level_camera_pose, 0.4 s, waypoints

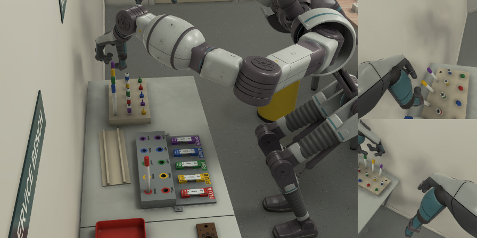R -81 732 1902, 0 100 0, -99 0 -11, 119, tips 21 -14 152, 30 130 154, 6 130 155. L -227 841 1548, -4 100 3, 82 5 -57, 16, tips 24 -33 133, 26 -83 135, 9 -54 93. Camera 1014, 1 57 82, 100 -1 0
R480683726500600500401500489119t500500500i500500500m500500500 L443710637496600503582505443016t500500500i500500500m500500500

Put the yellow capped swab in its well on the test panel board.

R480683725500600500401500489119 L442711641496600503582505443016m499500499
